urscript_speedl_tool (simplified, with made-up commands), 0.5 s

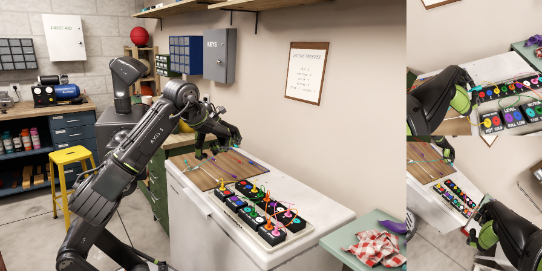R 21 311 665, 0 100 0, 77 0 64, 12, tips 18 28 106, 18 66 107, 6 44 74, -10 41 66, -22 39 59. L 142 453 1079, 26 91 -34, -80 0 -60, 1, tips 18 -35 106, 19 -56 108, 6 -45 63, -11 -43 56, -22 -42 51. Base. Camera 686, 0 34 94, 100 0 0

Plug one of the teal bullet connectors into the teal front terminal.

right: speedl(in_tool([0.000, 0.000, 0.000, 0.00, 0.00, 0.00]), a=5)
right: rq_move(224)
right: set_thumb([0.000, 0.000, 0.000])
right: set_index([0.000, 0.000, 0.000])
right: set_middle([0.000, 0.000, 0.000])
right: set_ring([0.000, 0.000, 0.000])
right: set_little([0.000, 0.000, 0.000])
left: speedl(in_tool([0.000, -0.001, 0.000, 0.00, 0.00, 0.00]), a=5)
left: rq_move(255)
left: set_thumb([0.000, 0.000, 0.000])
left: set_index([0.000, 0.000, 0.000])
left: set_middle([0.000, 0.000, 0.000])
left: set_ring([0.000, 0.000, 0.000])
left: set_little([0.000, 0.000, 0.000])
set_base([0.000, 0.002, -0.350])
